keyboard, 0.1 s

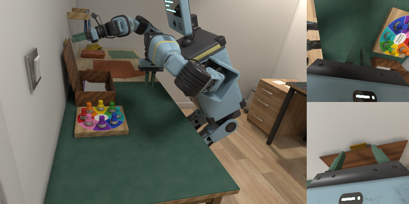R -392 232 1128, -92 31 -25, -27 -1 96, 80. L 20 372 933, 0 100 0, -97 0 -26, 15. Base. Camera 551, 5 44 89, 99 -11 0

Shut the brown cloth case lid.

R> a2 f1
